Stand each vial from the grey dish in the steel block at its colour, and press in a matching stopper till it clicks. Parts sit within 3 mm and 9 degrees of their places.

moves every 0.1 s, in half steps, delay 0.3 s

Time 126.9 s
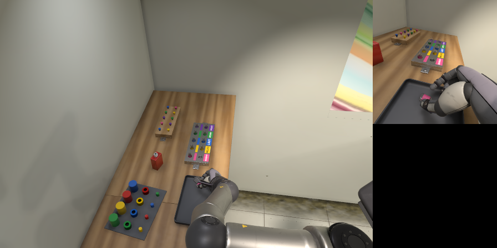C541 R500714415440577524538500593013t513522605i513558605m505537562r492534555e503641323

hold
Rt500504500i500496500
Rt500505500
Rt500505500i500495500
Rt499505500i500495500
Rt499505500i500495500
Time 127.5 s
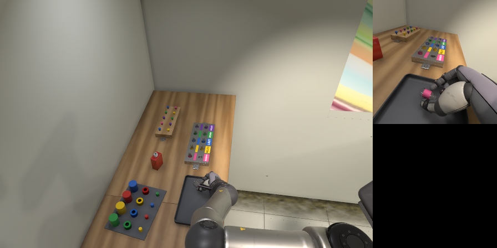C541 R500716415440577525538500593011t513523605i513556605m505537562r492534555e502642323

Rt499505500i500495500
Rt500504499i501496499
Rt500508497i501492497m500500498r500500498
Rm500500497
Rt500505498i500496498r500500497
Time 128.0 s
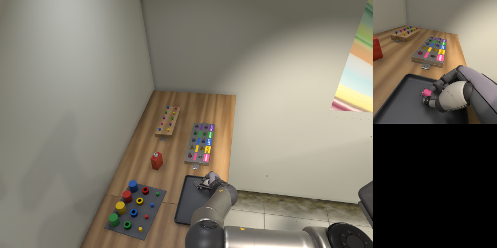C541 R500715415440576525538500593004t513528605i513552606m505537562r492534555e502642323

Rm500500497
Rr500500498
Rm500500497r500501498
hold
hold
R502484498500496500500
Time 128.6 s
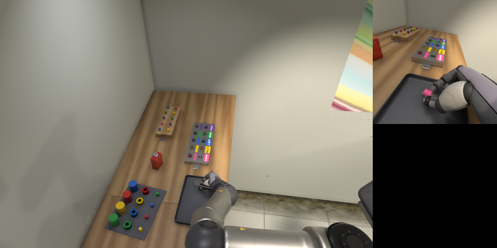C541 R500716415440577525538500593004t513528604i513552605m505537557r492534551e502642323

R500472500500492498500t500504499
R500466502499480494500m500500501e504474513
R500470502498470490500e507476525
R500474502496460489500e506480532
R500476502496456487500
R500476502498456486500
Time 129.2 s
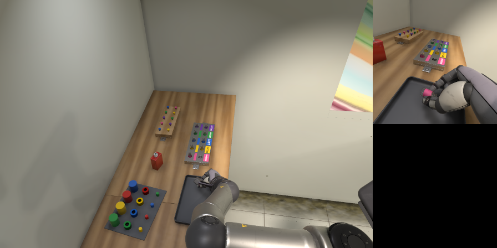C541 R500711415441578519529499596004t513528605i513552605m505537557r492535550e503638325

R500476502500456486500
R500476502500456486500
R500476502500458486500
R500482500500470490500
R500490498501482494500
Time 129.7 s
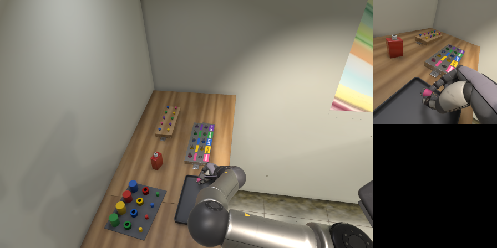C541 R500707416446584500499500600004t513528605i513552605m505537557r492535550e505635332

hold
hold
R502498498
Re497506496
hold
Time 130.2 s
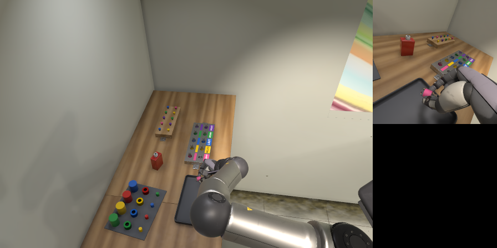C541 R500705415450587493485500599004t513528605i513552605m505537557r492535550e505633334

hold
hold
R500494498
R500480500e500482502
R500462500e500464502
R502444498e500446500
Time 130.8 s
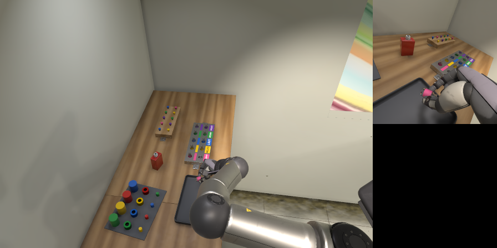C541 R500705415450587493485500599004t513528605i513552605m505537557r492535550e505634334

R502434498e500438500
R502434498e500436500
R502442498e500444502
R502460498e498460502
hold
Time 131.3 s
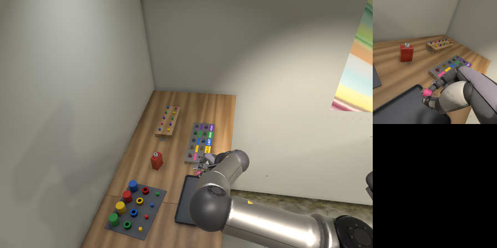C541 R500695416450587493485500599004t513528605i513552605m505537557r492535550e505624334

hold
hold
hold
Rt501504499i500497500 B500499500
B499496501
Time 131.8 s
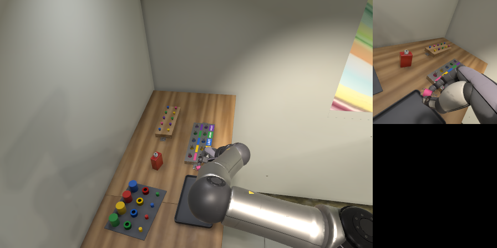C541 R500691416450587493485500599004t513528605i513552605m505537557r492535550e505619334

B498491503
Rt501505499i501495499 B496483506
B494476509
B493469511
B491463513
B490457515
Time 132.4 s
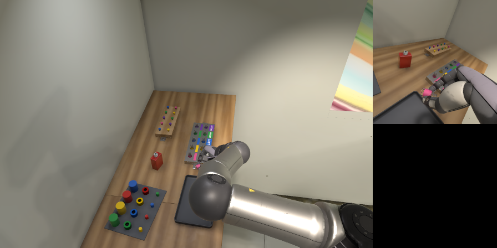C541 R500690418451587493485500599004t513528604i513552606m505537557r492535550e506619337

B489451518
B488446519
B487441521
B486437522
B486433524
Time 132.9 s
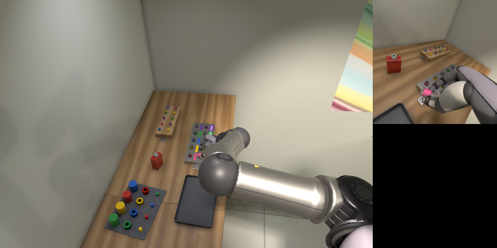C541 R502690434451587490479500598004t513528605i513552606m505537557r492535550e513619356

B485431525
B484428526
B484427526
B484426526
B484426526
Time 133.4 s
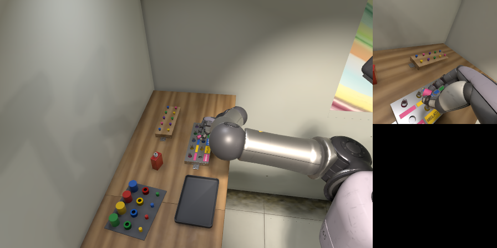C541 R502690460452587485471500596004t513528605i513552606m505537557r492535550e519619383

B484426527
B484427526
B484429525
B485432524
B486435524
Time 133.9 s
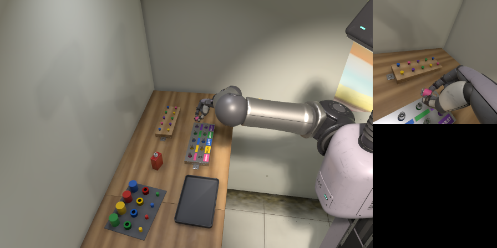C541 R499690488454586481462500592004t513528605i513552606m505537557r492535550e524619413

B487439522
B488444520
B489449518
B489454517
B490460514
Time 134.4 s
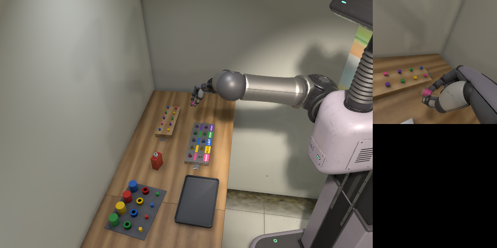C541 R495690512455586477454500589004t513528605i513552606m505537557r492535550e526619439

B492466512
B494473510
B495480508
B497487505
B499493502
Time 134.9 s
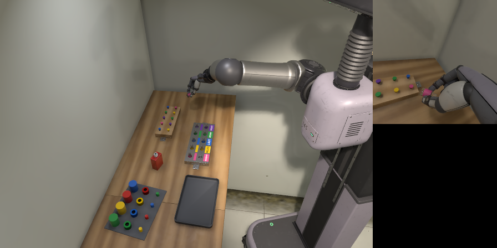C541 R491690528457586475449500586004t513528605i513552606m505537557r492535550e526619455

hold
hold
hold
hold
Rt500504499i500494498
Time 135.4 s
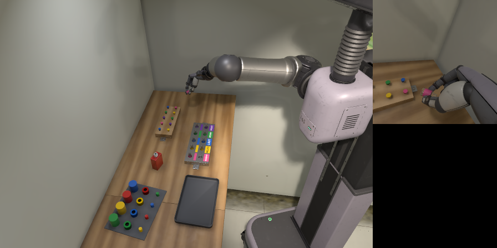C541 R490690531457587474448500586004t513528605i513552606m505537557r492535550e526619458

hold
hold
hold
Re503476518
R502498500e511442539
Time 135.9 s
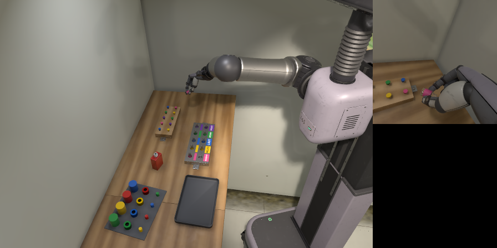C541 R490690531457587474448500586004t513528605i513551605m505537557r492535550e526619458

Re519414560
Re527408572
Re534410579
Re541418582
Re546428585
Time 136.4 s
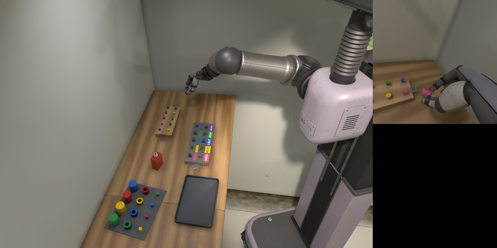C541 R490690531457586474449500586004t513528605i513551605m505537557r492535550e528609465

Re539448570
hold
hold
hold
hold
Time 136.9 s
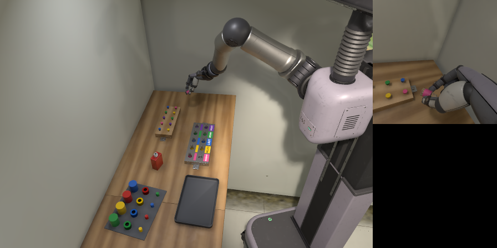C541 R490690531457586474449500586004t513528605i513551605m505537557r492535550e536595480

R502498498
hold
R501492492502500498500
R501480482506502491500
R503476461511504482500
R507480434517508473500
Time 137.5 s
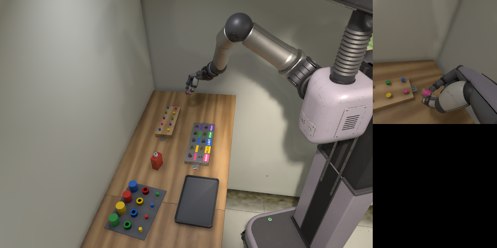C541 R490690531457587474448500586004t513528605i513551605m505537557r492535550e536595480

R509492411520510464500
R508500397521512460500
R509506391523512457500
R511510390523510457500
R511512390523510455500t500506498
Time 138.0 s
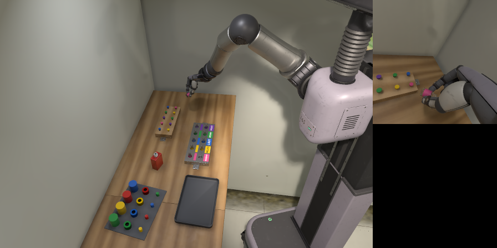C541 R491688519473595486453500588004t513528605i513551605m505537557r492535550e539591462

R511514392521510456500t500507498i501494498
R509514393521512456500i501493498m500500499r500500499
R509516393520512454500t500508498i501492498m500500498r500501499e499512474
R509518391518512454500r500501498e487520486
R509520393518512454500t501508498m500500498e477528498
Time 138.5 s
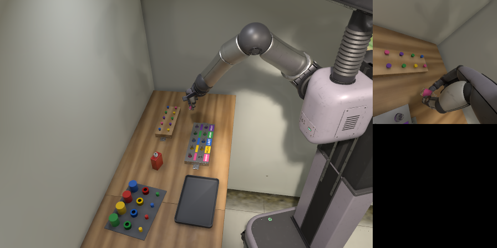C541 R494691497503600501460500592003t513528605i513551605m505537557r492535550e544591447

R510524395516512454500e469544495
R510526397516512452500e461556499
R512530396516512452500e457570498
R510534397516512452500e456588492
R510538399514512453500
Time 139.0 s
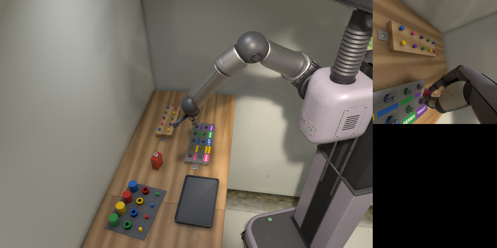C541 R496695476535593512467500595003t513528605i513551606m505537554r492536548e539598445

R511540401512512453500
R512542406510512455500
R510542419509510460500
R510536439509508468500
R506522464
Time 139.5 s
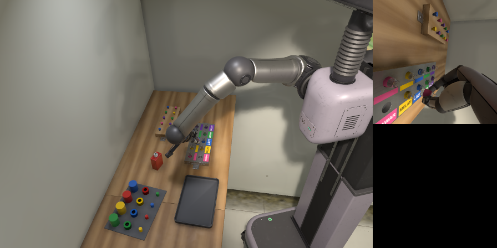C541 R498703456564575516475500597003t513528605i513551606m506537554r492536548e531619442

R505510485503502491500t501506498i501493498
Rt501505499i501495499m500500501
Rr500499501
Rt500505499m500500502r500499502
hold
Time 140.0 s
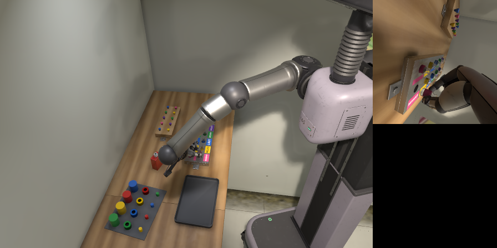C541 R499707448575564517479500598004t513528605i513551606m506537554r492536548e530634440

R500502500
R500508500
R500514500
R500516500
R502516500
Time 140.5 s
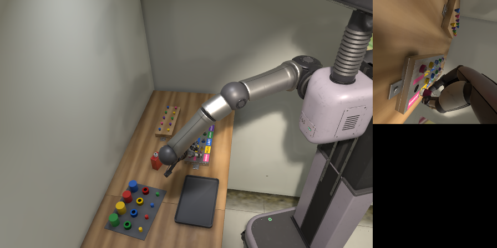C541 R499708448575564517478500598004t513528605i513551606m506537556r492535550e530635440

R502514500
hold
R502504500
hold
hold
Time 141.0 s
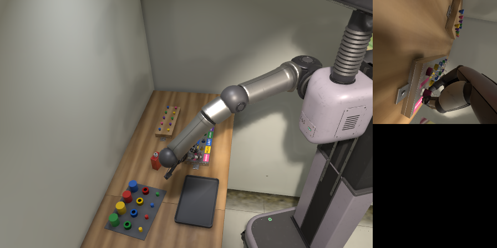C541 R499711448575564517478500598004t513528605i513551606m506537556r492535550e530638441

R502502500t500504499i500496499
R502506500t500502500i500498500
Rt500499500i500501500
R502502500t500498500i500502500
R502494500t500497500i500503500
R502488500t500496500i500504500
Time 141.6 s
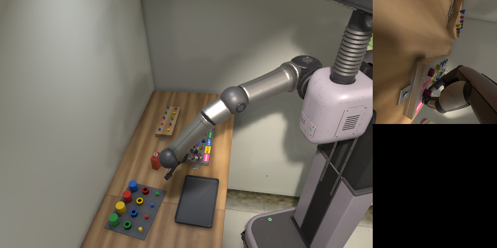C541 R499712448575564517478500598005t513527605i513552606m506537556r492535550e530640441

R502472498498498502500t500494500i500505500m500500502r500500502
R500458502499494504500t500496499i500504499m500499503r500499504
R491446518496484513500i500502499m500499503e504410499
R480446536496474521500m500499503r500499503e506394511
R469454554492466526500m500500502r500500502e508392521
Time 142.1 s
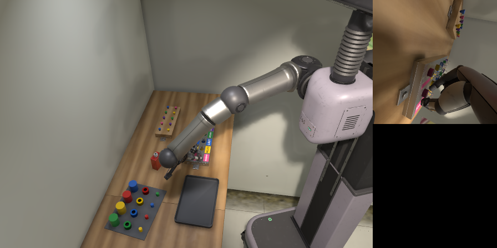C541 R499710448574565517478500598012t513522605i513557606m506537557r492535551e530635440

R461464568491464528500m500500502
R456472575489462528500m500500502
R455476579487462529500
R455478581485462529500
R455482581485462527500
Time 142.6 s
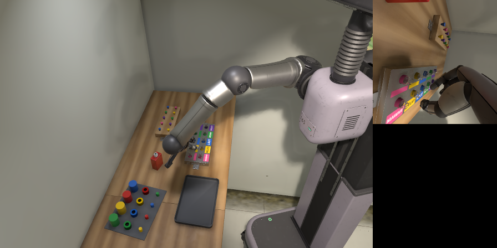C541 R493701458560576526460500592014t513521604i513558605m506536561r492534555e531616443

R454484581483462527500
R454486581482462526500
R454488581480462526500
R454488583478462524500
R454492583478462522500
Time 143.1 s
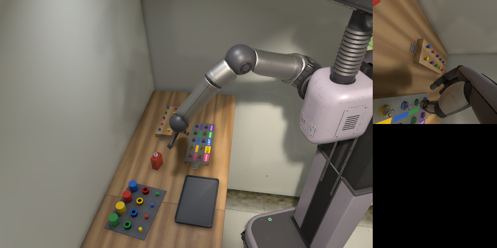C541 R483698475536588531437499578013t513521604i513558605m506536562r492534555e534603449

R454494583478462522500
R454498585475462521500
R454502585475462519500
R454506585473462517500
R454512581473462517500
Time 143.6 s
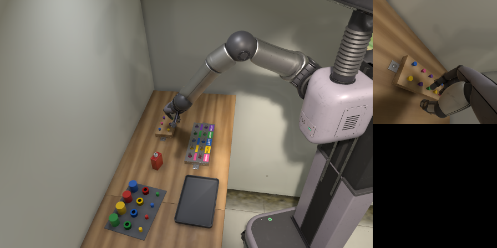C541 R472697492513596523419497559013t513521604i513558605m506536562r492534555e534599457

R460520572474466515500
R467526557478470512500e472554550
R480520536485480509500
hold
hold
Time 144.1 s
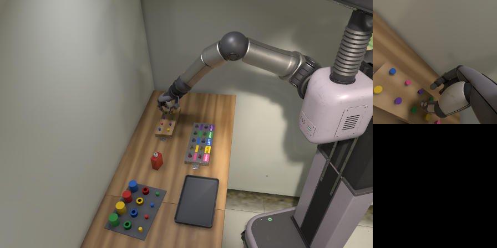C541 R463700508499600506407496537013t513521604i513558605m506536562r492534555e529607468

R500498498
hold
hold
R499516492
R497530484t500505499i500495499m500500499r500500499
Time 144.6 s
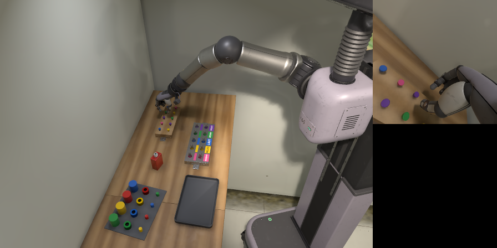C541 R461702511496600501405495531013t513521604i513558605m506536562r492534555e528610470

R497542484t500502500i500498500m500501500r500500501
R498540488r500500499
Rt500505499i500496499m500500498r500500498
R502512498t500499500i499500500m499500500r500500499
Rt500504499i500496499m500500499
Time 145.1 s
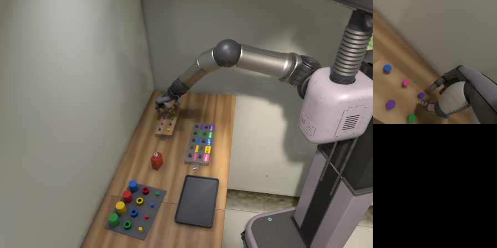C541 R460707510496600501405495531010t513523604i513556605m506536562r492534555e526614469

Rt500498501i500501501m500500501r500500501
Rt500504500i500497500m500500499r500501500
Rt500498501i500501501m500500501r500500501
Rt500502500i500497500
Rt500503501i500496501
hold
